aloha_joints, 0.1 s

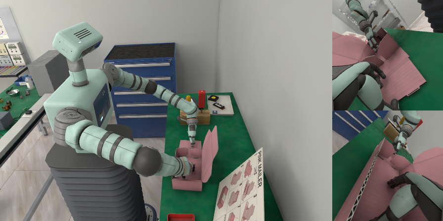R joints 80 40 -115 90 59 -7 31, 446 -68 843, 2 3 -100, 40 91 3, 81, tips 13 -9 102, 18 88 105, 3 89 105. L joints 41 44 -53 71 122 -63 -59, 471 181 835, 1 -11 -99, -9 99 -12, 34, tips 12 -7 92, 13 -70 92, 5 -37 62. Torso joints 336. Base. Camera 443 -852 1745, -9 83 -55, 100 6 -6
[0.716, 0.767, -0.924, 1.234, 2.136, -1.104, -1.028, 0.42, 0.012, -0.007, 0.092, 0.013, -0.070, 0.092, 0.005, -0.037, 0.062, 1.389, 0.692, -2.012, 1.566, 1.022, -0.121, 0.539, 1.00, 0.013, -0.009, 0.102, 0.018, 0.088, 0.105, 0.003, 0.089, 0.105, 0.336, 0.000, 0.000, 0.000]

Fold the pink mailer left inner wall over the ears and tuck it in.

[0.724, 0.771, -0.924, 1.247, 2.138, -1.105, -1.011, 0.39, 0.013, -0.010, 0.091, 0.013, -0.070, 0.092, 0.006, -0.037, 0.062, 1.407, 0.654, -2.059, 1.533, 1.052, -0.106, 0.544, 1.00, 0.014, -0.006, 0.102, 0.018, 0.088, 0.105, 0.001, 0.093, 0.106, 0.336, 0.000, 0.000, 0.000]
